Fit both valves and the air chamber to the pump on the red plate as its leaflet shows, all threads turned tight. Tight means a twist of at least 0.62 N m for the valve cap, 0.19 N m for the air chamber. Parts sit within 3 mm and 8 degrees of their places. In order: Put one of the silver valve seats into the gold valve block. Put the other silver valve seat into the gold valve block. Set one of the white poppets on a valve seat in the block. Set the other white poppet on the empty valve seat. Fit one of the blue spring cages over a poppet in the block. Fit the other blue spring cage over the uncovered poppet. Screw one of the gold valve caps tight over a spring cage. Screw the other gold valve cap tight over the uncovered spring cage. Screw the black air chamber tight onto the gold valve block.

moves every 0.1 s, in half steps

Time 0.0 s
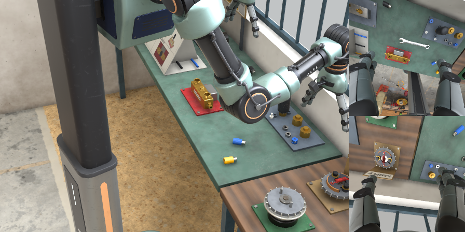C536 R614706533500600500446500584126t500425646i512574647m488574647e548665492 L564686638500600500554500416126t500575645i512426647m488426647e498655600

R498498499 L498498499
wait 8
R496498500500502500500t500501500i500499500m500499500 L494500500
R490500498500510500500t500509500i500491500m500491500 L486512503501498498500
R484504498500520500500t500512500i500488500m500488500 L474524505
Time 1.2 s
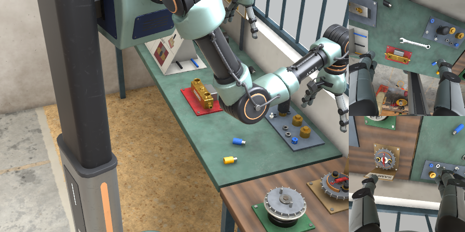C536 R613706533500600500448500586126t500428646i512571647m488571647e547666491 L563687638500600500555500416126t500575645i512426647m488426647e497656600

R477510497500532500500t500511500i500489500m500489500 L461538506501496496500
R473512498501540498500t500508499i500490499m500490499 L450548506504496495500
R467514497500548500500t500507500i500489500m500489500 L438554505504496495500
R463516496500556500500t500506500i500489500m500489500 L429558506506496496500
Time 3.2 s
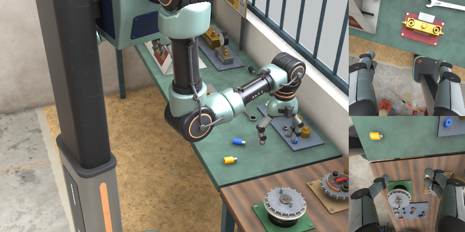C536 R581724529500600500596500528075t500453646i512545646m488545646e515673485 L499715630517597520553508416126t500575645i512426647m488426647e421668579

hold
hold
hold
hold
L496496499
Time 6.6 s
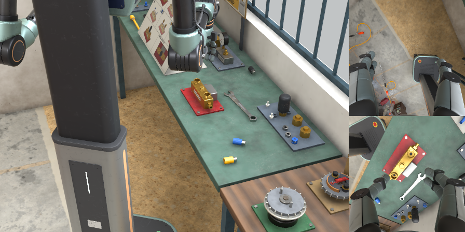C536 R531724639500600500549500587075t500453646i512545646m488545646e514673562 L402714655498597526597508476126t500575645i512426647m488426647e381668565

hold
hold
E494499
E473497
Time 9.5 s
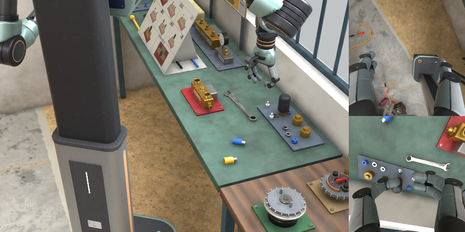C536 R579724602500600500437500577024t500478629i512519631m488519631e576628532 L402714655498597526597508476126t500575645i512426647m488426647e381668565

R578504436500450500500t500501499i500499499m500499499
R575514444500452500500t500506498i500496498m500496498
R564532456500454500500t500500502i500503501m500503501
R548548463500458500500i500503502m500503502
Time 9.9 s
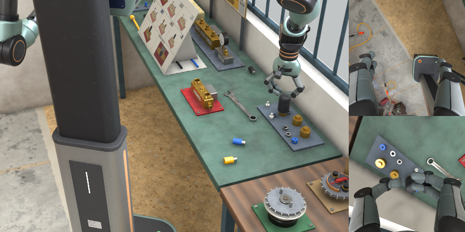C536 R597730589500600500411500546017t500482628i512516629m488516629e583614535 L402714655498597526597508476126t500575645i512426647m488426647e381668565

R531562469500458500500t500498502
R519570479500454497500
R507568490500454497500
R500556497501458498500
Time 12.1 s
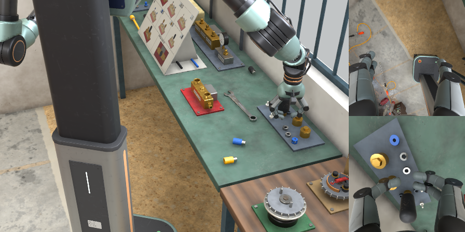C536 R601748586500600500400500505021t500480629i512519631m488519631e568641532 L402714655498597526597508476126t500575645i512426647m488426647e381668565

R500506500
R501518498
R501528498501498498500
R501536498
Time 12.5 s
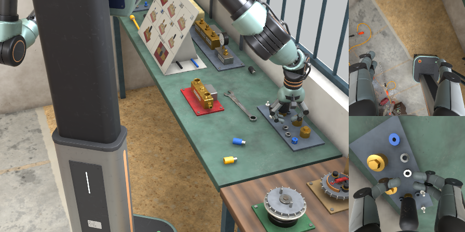C536 R602753585500600500400500504021t500480629i512519631m488519631e565645534 L402714655498597526597508476126t500575645i512426647m488426647e381668565

R498538499500500500500
R497536500
R497524500
R498512499
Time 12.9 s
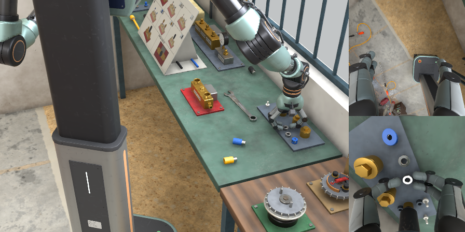C536 R601760586500600500400500505021t500480629i512519631m488519631e561651539 L402714655498597526597508476126t500575645i512426647m488426647e381668565

R498504499
hold
hold
Rt500505500i500495500m500495500
Rt500506500
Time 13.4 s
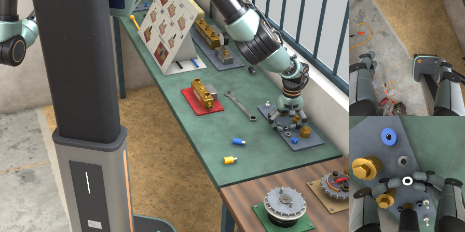C536 R601760585500600500400500505020t500481629i512518631m488518631e561651539 L402714655498597526597508476126t500575645i512426647m488426647e381668565

Ri500495500m500495500
Rt500504500i500494500m500494500
Rt500498499i500499499m500499499
Rt500500499i500499499m500498499
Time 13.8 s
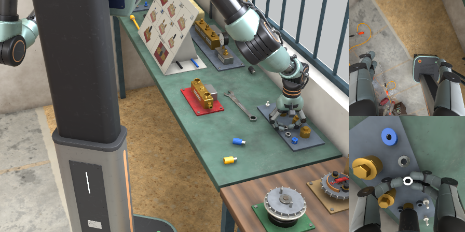C536 R601760585500600500400500505012t500485630i512514632m488514632e561651539 L402714655498597526597508476126t500575645i512426647m488426647e381668565

Rm500499498
Rt500503499i500498499m500498499
hold
hold
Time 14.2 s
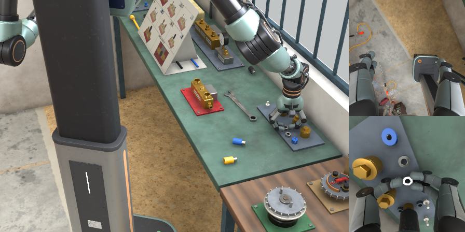C536 R602760585500600500400500505012t500484629i512514631m488514631e561651539 L402714655498597526597508476126t500575645i512426647m488426647e381668565

R498490499
R498480499
R497466500500498500500
R494450505
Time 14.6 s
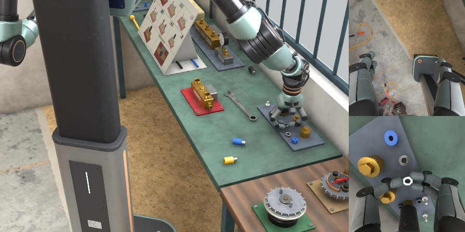C536 R601757586500600500400500504012t500485629i512514631m488514631e562649537 L402714655498597526597508476126t500575645i512426647m488426647e381668565

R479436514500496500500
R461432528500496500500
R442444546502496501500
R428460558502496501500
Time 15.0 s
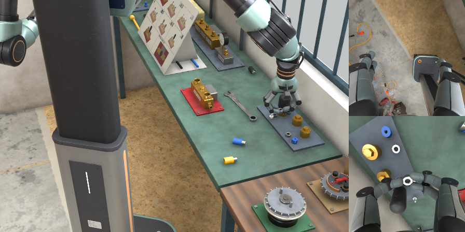C536 R594744592500600500400500501012t500485629i512514631m488514631e568640531 L402714655498597526597508476126t500575645i512426647m488426647e381668565

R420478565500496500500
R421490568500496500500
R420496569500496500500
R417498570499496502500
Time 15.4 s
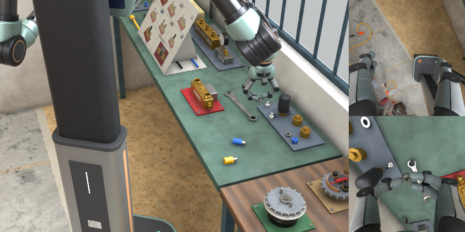C536 R577741606500600500400500498010t500486629i512513630m488513630e558652535 L402714655498597526597508476126t500575645i512426647m488426647e381668565

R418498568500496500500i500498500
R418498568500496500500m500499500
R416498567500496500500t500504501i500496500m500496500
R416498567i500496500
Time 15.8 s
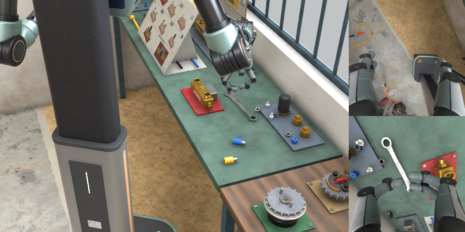C536 R559741621500600500400500495007t500487629i512511630m488511630e542665545 L402714655498597526597508476126t500575645i512426647m488426647e381668565

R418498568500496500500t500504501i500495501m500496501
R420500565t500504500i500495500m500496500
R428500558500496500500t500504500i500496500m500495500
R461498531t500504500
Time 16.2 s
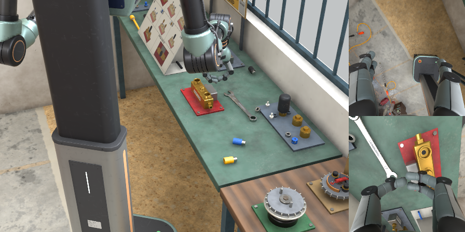C536 R542741635500600500400500493000t500492629i512505631m488506630e524672559 L402714655498597526597508476126t500575645i512426647m488426647e381668565

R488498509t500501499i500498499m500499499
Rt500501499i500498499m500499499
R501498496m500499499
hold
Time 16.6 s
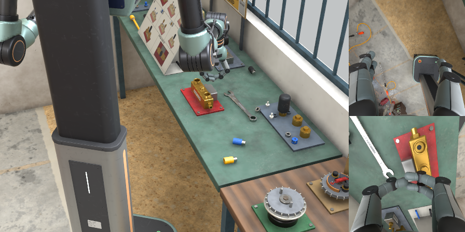C536 R541741636500600500400500492000t500493629i512504630m488505630e522673560 L402714655498597526597508476126t500575645i512426647m488426647e381668565

hold
R510498493500526500500m500499500
R526498482500550500500t500496500i500504500m500504500
R542498471500558500500t500487502i500513501m500513501
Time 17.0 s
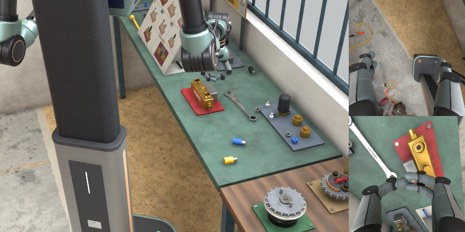C536 R543741635500600500401500511000t500493629i512504630m488505630e525672558 L402714655498597526597508476126t500575645i512426647m488426647e381668565

R555498464500560500500t500483502i500519501m500519501
R571498453500562500500t500485502i500517501
R581500446500562500500t500491500
R585500444500560500500
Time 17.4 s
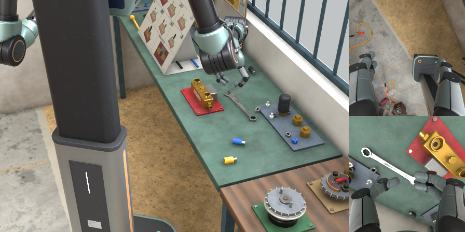C536 R558741626500600499416500554029t500476631i512522631m488522631e539667550 L402714655498597526597508476126t500575645i512426647m488426647e381668565

R584502446502560501500t500499499
R577512448500562500500t500500499
R563522457500558500500i500500499
R542528471501552498500
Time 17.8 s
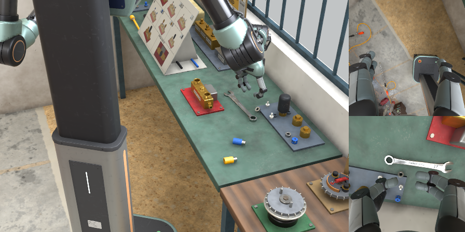C536 R575744615499600500448500586032t500475630i512524631m488524631e553659544 L402714655498597526597508476126t500575645i512426647m488426647e381668565

R522530484501544498500
R506520495500524500500
R500506500500508500500
R497500500
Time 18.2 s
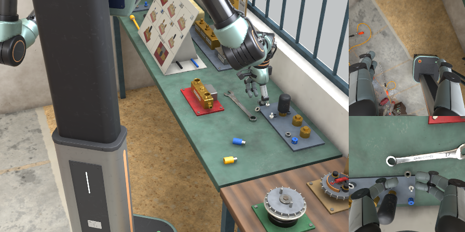C536 R578749613499600500467500594032t500475629i512524630m488524631e553659545 L402714655498597526597508476126t500575645i512426647m488426647e381668565

hold
hold
hold
hold
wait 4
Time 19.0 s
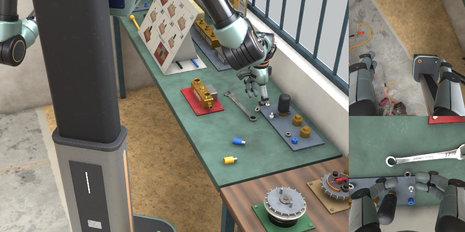C536 R578749613500600500467500594032t500475629i512524630m488524631e552659545 L402714655498597526597508476126t500575645i512426647m488426647e381668565

R500504497504500485500t500501500m500499499
R498510496509500472500t500502499i500499500m500498499
R497514498513500462500t500501500m500499500
R497518500517502455500t500502500m500498500
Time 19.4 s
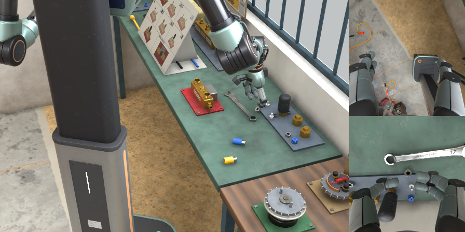C536 R579751613513599504467500594030t500476629i512524630m488523630e546661541 L402714655498597526597508476126t500575645i512426647m488426647e381668565

R498522499516502452500t500501500i500499500
R498524499516500452500i500499500
R500524500515500456500m500501500
R500522500511500466500m500501500
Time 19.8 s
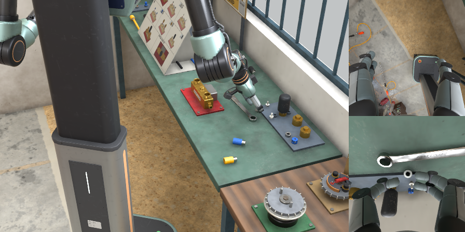C536 R580756614548586517468500595027t500477629i512522630m488521630e531667538 L402714655498597526597508476126t500575645i512426647m488426647e381668565

R503520502506498479500
R508516503
R509512502
R506510502
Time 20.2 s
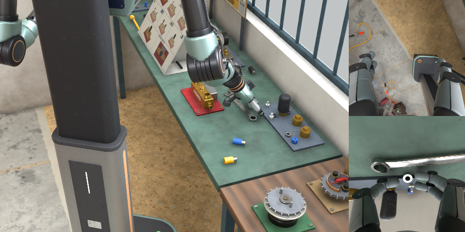C536 R581760614556581519467500594028t500477629i512522630m488522630e528668540 L402714655498597526597508476126t500575645i512426647m488426647e381668565

R504506501
R503502500t500504500i500496500m500496500
R501500498m500495500
Rt500504500i500496500
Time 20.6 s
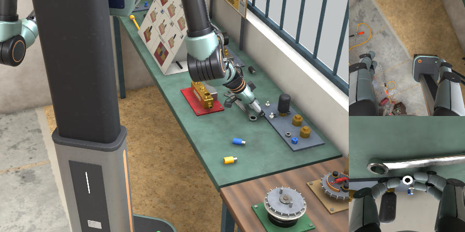C536 R582761615556581519467500594023t500480629i512520630m488520630e528669541 L402714655498597526597508476126t500575645i512426647m488426647e381668565

Rt500503500i500496500m500495500
Ri500496500m500495500
Rt500502500i500496500m500495500
Rt500503500i500496500m500495500
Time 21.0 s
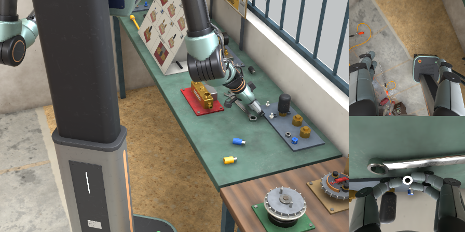C536 R582761615556581519467500594015t500483629i512516630m488514630e528669541 L402714655498597526597508476126t500575645i512426647m488426647e381668565

Rt500503500i500496500m500495500
Rt500504500i500496500m500495500
Rt500500499i500499500m500499499
hold
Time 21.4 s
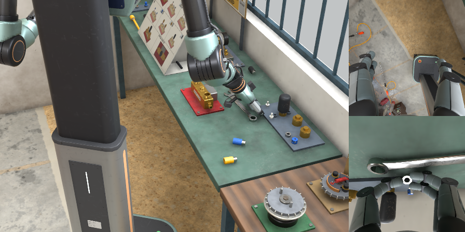C536 R582761615556581519467500594011t500484630i512514631m488511631e528669541 L402714655498597526597508476126t500575645i512426647m488426647e381668565

Rt500501499
hold
Rt500503499i500498499m500498499
hold
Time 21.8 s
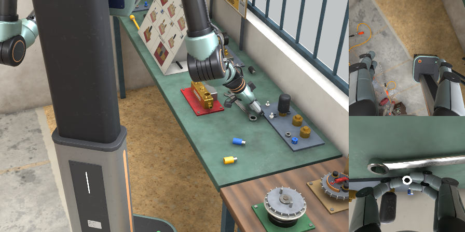C536 R582761615556581519467500594012t500484629i512514630m488512630e528669541 L402714655498597526597508476126t500575645i512426647m488426647e381668565

hold
hold
hold
R501500498
hold
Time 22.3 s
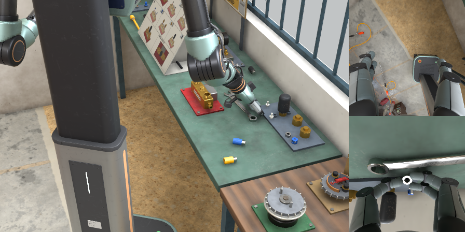C536 R582761615556581519467500594011t500484629i512514630m488512630e528669541 L402714655498597526597508476126t500575645i512426647m488426647e381668565

hold
R498494499
R500484500500502500500
R502468501498512509500
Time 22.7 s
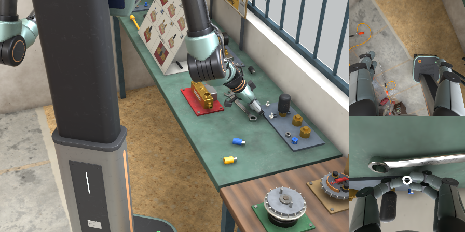C536 R582760614556581519468500595011t500484629i512514630m488512630e528668541 L402714655498597526597508476126t500575645i512426647m488426647e381668565

R496452505497522518500
R479442514495526519500
R458440526496526522500
R439452537496524522500
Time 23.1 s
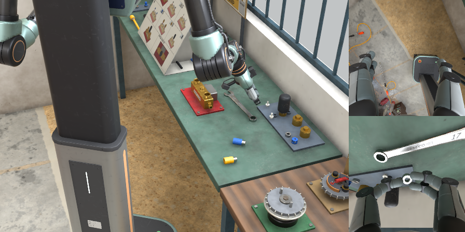C536 R577748617546589507485500599011t500484629i512514630m488511630e532668541 L402714655498597526597508476126t500575645i512426647m488426647e381668565

R426466544497526520500
R421482548500526520500
R417490550501526521500
R418496548501526521500
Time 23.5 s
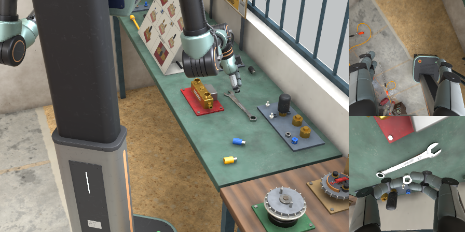C536 R562744626534594500502499600011t500484629i512514630m488511630e523672552 L402714655498597526597508476126t500575645i512426647m488426647e381668565

R417498550501526521500
R418498548503526522500
R418498548506526522500
R423498545506526522500
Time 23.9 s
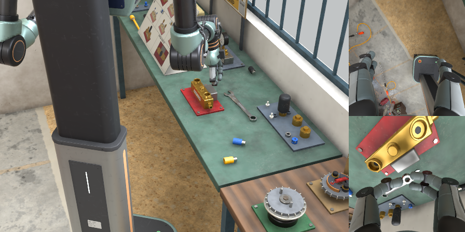C536 R544744637517598497522500598011t500484629i512514630m488511630e514673564 L402714655498597526597508476126t500575645i512426647m488426647e381668565

R434498538505524519500
R447498527507522518500
R464498518506518515500
R480498510504512511500
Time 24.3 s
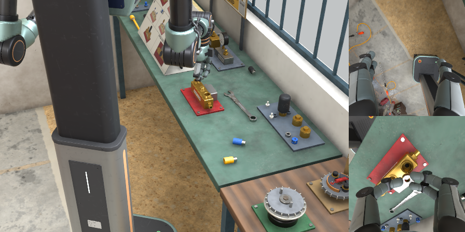C536 R530744644503600499538500592011t500484629i512514630m488511630e510673569 L402714655498597526597508476126t500575645i512426647m488426647e381668565

R493498502502504504500t500501500i500497498m500499500
hold
hold
hold
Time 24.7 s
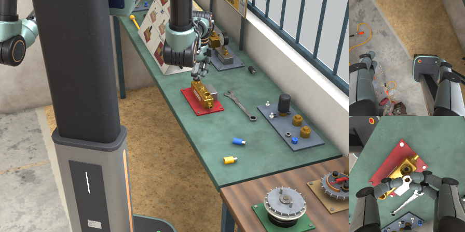C536 R528744645500600500542500591011t500484629i512514630m488511631e510673569 L402714655498597526597508476126t500575645i512426647m488426647e381668565

hold
hold
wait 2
R492500501508500496500
R485500504514500491500
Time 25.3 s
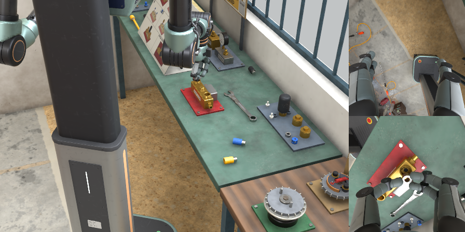C536 R528744646501600502541498591011t500484629i512514630m488511631e509673568 L402714655498597526597508476126t500575645i512426647m488426647e381668565

R483502502510500493500
R489506502
R496508499
R500506500
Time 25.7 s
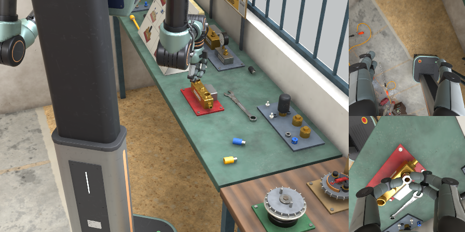C536 R525746646504600506541492591011t500484629i512514630m488511631e506673566 L402714655498597526597508476126t500575645i512426647m488426647e381668565

R501504498
R502502497
R502502497
R501502496
